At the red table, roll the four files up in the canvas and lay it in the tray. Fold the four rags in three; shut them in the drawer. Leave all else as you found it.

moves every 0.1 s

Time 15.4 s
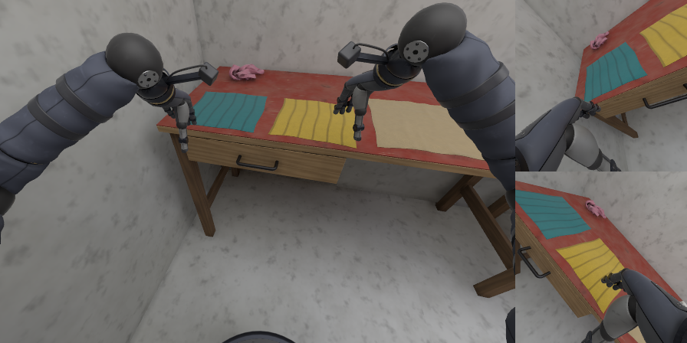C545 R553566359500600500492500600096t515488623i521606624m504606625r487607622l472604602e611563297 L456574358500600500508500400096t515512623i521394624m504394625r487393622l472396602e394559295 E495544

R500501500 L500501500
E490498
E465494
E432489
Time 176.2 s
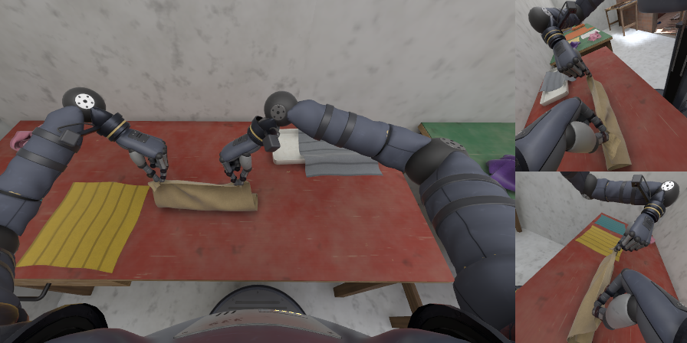C555 R485617325500596471400502506000t515537624i517549625m506545563r490543556l478541551e582578309 L431617328499596471400498496000t515457624i516443625m507455563r490457556l478459551e381591274 E500554

R501508521497501500500 L501509520497500500500
R500509520497501500500 L500509519497500500500
R501511518497500500500 L500510518497500500500e509494516
R501511515497500500500 L500511516497500500500e506491515
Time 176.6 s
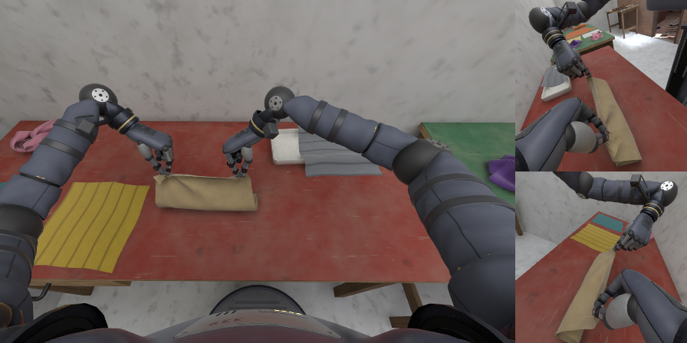C555 R486621334500594467400502506000t515537624i517549625m506545563r490543556l478541551e577579310 L432621336500594465400499496000t515457624i516443625m507455563r490457556l478459551e387590281 E500554

R501511513497500500500 L500511514498500501500
R500512512497500500500 L500511512498500501500
R501513512497500500500 L500512511498500500500
R501513511498500500500 L500514510498500500500
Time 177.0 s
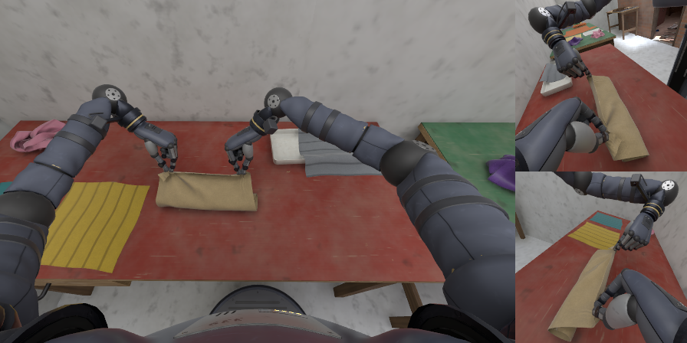C555 R486625339500592462400502506000t515537624i517549625m506545563r490543556l478541551e572581310 L431626342499592462400498496000t515457624i516443625m507455563r490457556l478459551e391589287 E500554

R501513510498500500500 L501514510498500500500
R500513509498500500500 L500512509498500500500
R500511508498500500500 L500510507498500500500
R500508505 L500508505
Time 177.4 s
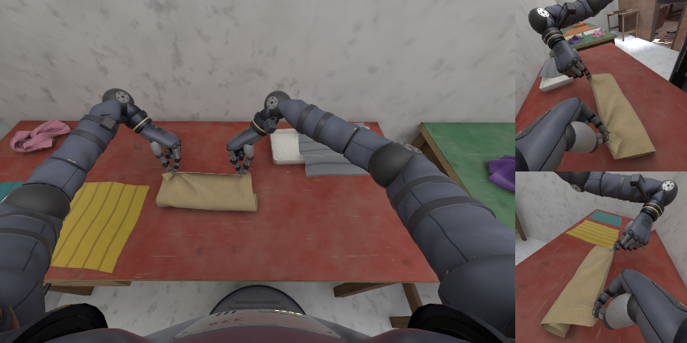C555 R486630343500591459400502506000t515537624i517549625m506545563r490543556l478541551e567583310 L432631345500591458400498496000t515457624i516443625m507455563r490457556l478459551e396590291 E500554

R501504502499500500500 L500504503
L500501501500500501500
hold
R500501500
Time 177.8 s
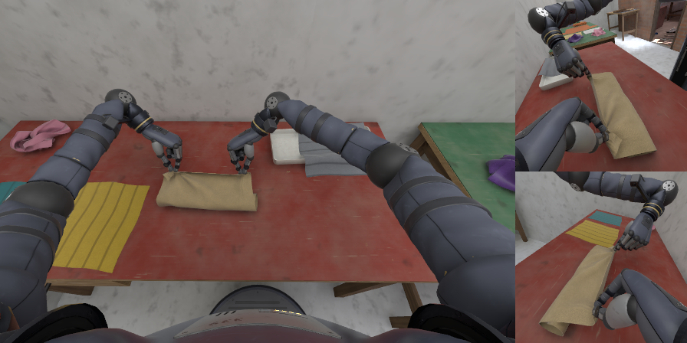C555 R486631344499591458400502506000t515537624i517549625m506545563r490543556l478541551e566583310 L432631346499591458400497497000t515457624i516443625m507455563r490457556l478459551e397589292 E500554

hold
R500503502 L500503501499500500500
R500505503499500500500 L500506502498500500500
R500508504497500500500 L500508504497500500500
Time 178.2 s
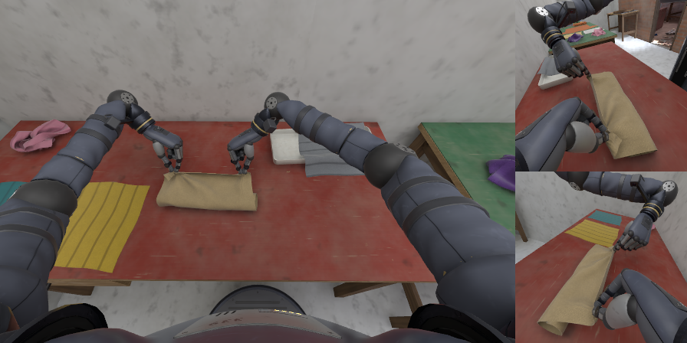C555 R486633345499590457400502506000t515537624i517549625m506545563r490543556l478541551e565583311 L432633347499590456400497497000t515457624i516443625m507455563r490457556l478459551e398589293 E500554

R501510505497500500500 L500510506497500500500
R501511506497500500500 L500510506497500500500
R500510505497500500500 L500510504497500500500
R500510504497500500500 L500510504498500500500
